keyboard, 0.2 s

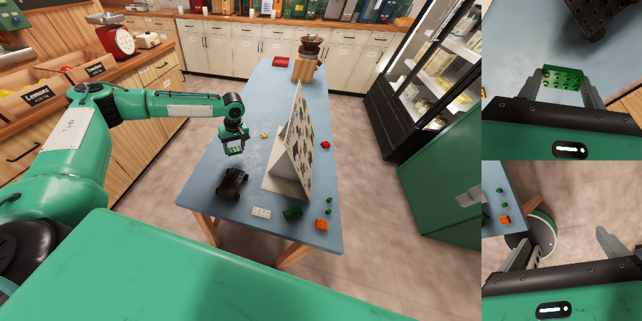R 506 298 129, 0 100 0, 95 0 -30, 110. L -29 503 486, -1 100 0, -95 -1 -30, 62. Base. Head 17 50. Camera 570, 0 77 64, 100 0 0

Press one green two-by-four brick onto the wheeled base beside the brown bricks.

L> d1 r10 s26 e8 x11
